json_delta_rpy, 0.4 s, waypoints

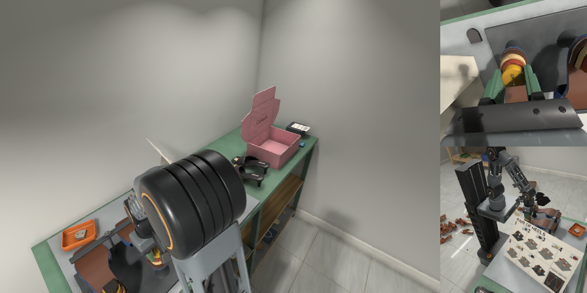R 376 -51 147, -2 0 -100, 1 100 -1, 35. Base. Camera -3 98 741, 54 -65 -53, -77 -64 0

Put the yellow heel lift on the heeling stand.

{"arm": {"position": {"x": 0.0, "y": 0.0, "z": -0.2}, "rotation": {"roll": 0.1, "pitch": 0.1, "yaw": 0.0}, "grip": 0.54}}
